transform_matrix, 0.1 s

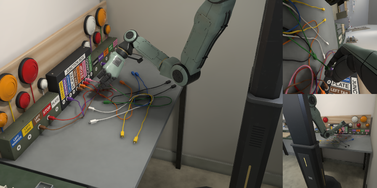R 602 -67 87, 63 14 -77, -22 98 0, 1, tips 20 42 148, 22 70 150, 8 54 76, -14 52 67. Base. Camera -56 1116 880, 30 -79 -54, -94 -35 -1
matrix: -0.748 -0.217 0.627 0.602 -0.167 0.976 0.138 -0.067 -0.642 -0.001 -0.767 0.087; gripper: 0.001; thumb: 0.020 0.042 0.148; index: 0.022 0.070 0.150; middle: 0.008 0.054 0.076; ring: -0.014 0.052 0.067
base: 0.000 0.000 0.000

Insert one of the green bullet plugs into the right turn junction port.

matrix: -0.762 -0.113 0.638 0.623 -0.088 0.994 0.072 -0.104 -0.642 -0.001 -0.767 0.106; gripper: 0.000; thumb: 0.021 0.053 0.145; index: 0.024 0.058 0.146; middle: 0.008 0.053 0.077
